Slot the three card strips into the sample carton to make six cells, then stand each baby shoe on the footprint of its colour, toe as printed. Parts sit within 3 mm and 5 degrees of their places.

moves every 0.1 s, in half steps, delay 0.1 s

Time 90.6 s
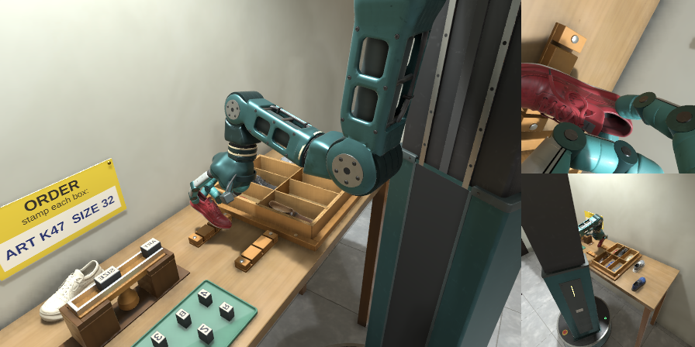C529 R461608415433572519445436553028t500530606i514508652m481511653e535561365

R522498518452564504500
R520496518454564504500
R520496518456566502500
R520496518456566500500
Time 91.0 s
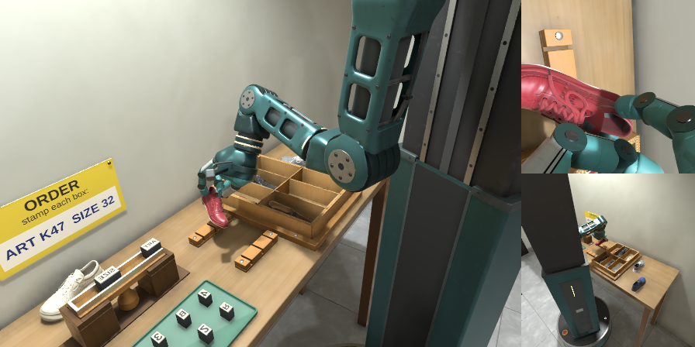C529 R466607419442578524483460590028t500530607i513508652m481511654e534561367

R518498519458568497500
R518498519459568495500
R517496517459568491500
R517496517461568487500
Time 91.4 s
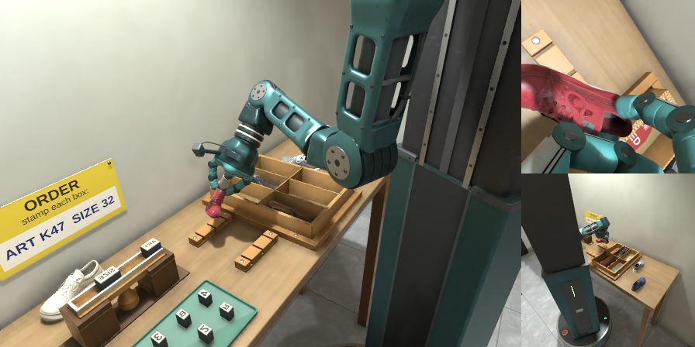C529 R471607423459588523536493593028t500530607i513508652m481511654e534561370

R516496519462566481500
R514498519462566477500
R514498519464566473500
R514498519465566469500
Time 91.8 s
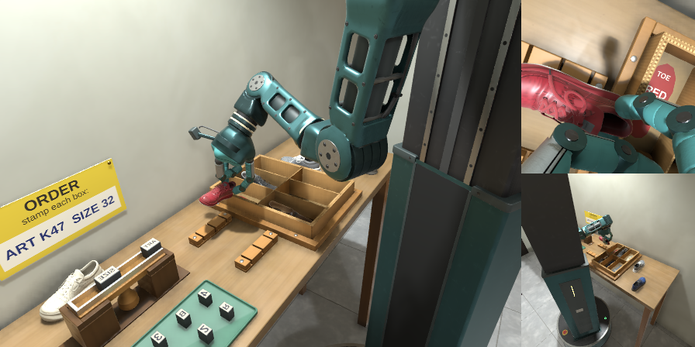C529 R474606427479597513572506569028t500530607i513508652m481511654e531560374

R514496521469564464500
R512496521471562460500
R512498519474562458500
R512498521476560454500
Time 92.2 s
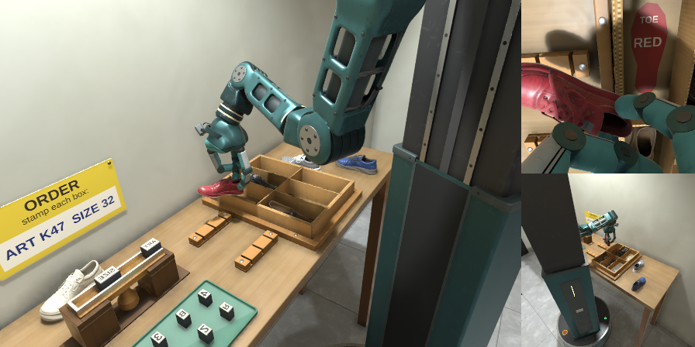C529 R478606431512599490597490523028t500530607i513508652m481511654e523556386

R514498523482562453500
R516498525490562453500
R518498525502564456500
R518496529515564461500
